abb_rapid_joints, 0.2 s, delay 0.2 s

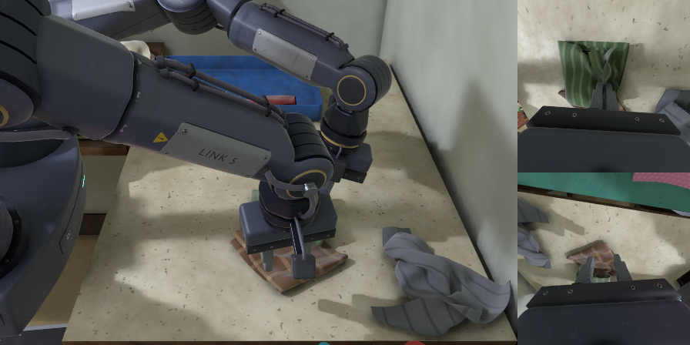R joints 25 38 26 98 -25 48 -84, 492 -201 89, 3 30 -95, -99 -10 -7, 36. L joints -13 81 31 40 -44 90 -63, 567 -42 53, -24 3 -97, 95 -21 -24, 4. Torso joints 488. Base. Camera 398 -712 611, 9 80 -59, 99 -11 0
T_ROB_R: MoveAbsJ [24.7,37.8,25.9,97.6,-25.1,48.0,-83.7], vmax, fine, tool0;
T_ROB_R: g_MoveTo 36.0;
T_ROB_L: MoveAbsJ [-13.3,80.7,31.4,39.7,-43.7,89.6,-63.3], vmax, fine, tool0;
T_ROB_L: g_MoveTo 4.5;
Set_torso [488.4];
Set_base [0.0,0.0,0.0];

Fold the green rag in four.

T_ROB_R: MoveAbsJ [24.7,37.9,25.9,97.6,-25.1,47.8,-83.7], vmax, fine, tool0;
T_ROB_L: MoveAbsJ [-11.4,80.7,33.0,43.1,-46.6,86.4,-62.1], vmax, fine, tool0;
T_ROB_L: g_MoveTo 4.2;
Set_torso [489.5];
